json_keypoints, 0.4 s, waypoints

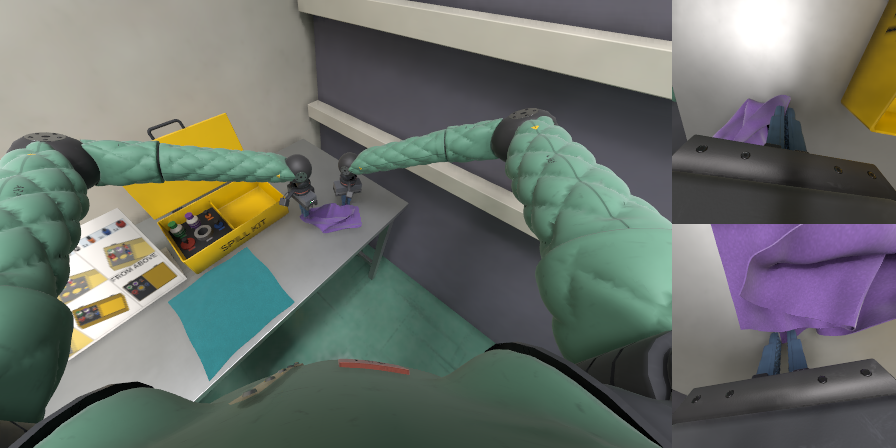R 824 -114 13, 0 4 -100, -16 99 4, 11. L 709 61 97, 0 0 -100, 78 62 0, 2. Base. Head -5 52. Camera 141 -7 753, 61 -6 -79, -9 -100 0
{"right": {"points": [824.1, -117.9, 133.3, 826.2, -129.0, 12.8, 821.1, -98.4, 13.9]}, "left": {"points": [709.0, 60.5, 217.4, 717.4, 67.5, 97.4, 699.8, 53.5, 97.4]}, "base": [0.0, 0.0, 0.000], "head": [-0.090, 0.905]}

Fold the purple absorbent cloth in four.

{"right": {"points": [821.4, -109.4, 131.4, 822.9, -117.4, 11.1, 818.6, -93.1, 11.9]}, "left": {"points": [709.3, 60.8, 217.3, 716.7, 66.9, 97.3, 701.0, 54.5, 97.4]}}
